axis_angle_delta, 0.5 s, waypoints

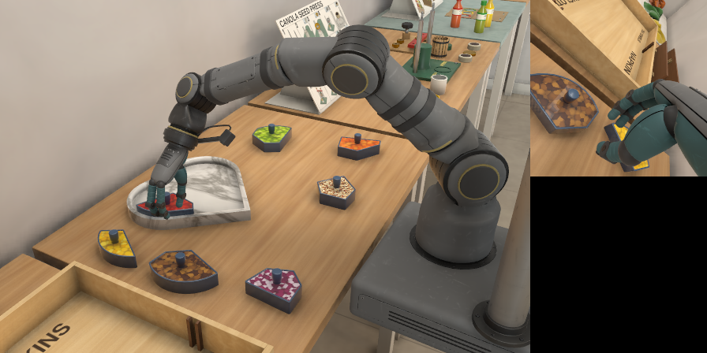R 523 226 912, 0 0 -100, 9 100 0, 28, tips 12 19 104, 20 59 105, 6 60 105. Base. Camera -76 826 1467, 47 -72 -51, -85 -53 -2

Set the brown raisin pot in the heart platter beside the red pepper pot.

position: -3.0 2.6 -0.1; rotation: -0.01 0.02 1.00 14.0; gripper: 2.9; thumb: 0.0 -0.1 0.0; index: 0.0 0.0 0.0; middle: 0.0 0.0 0.0
base: 0.0 0.0 0.0
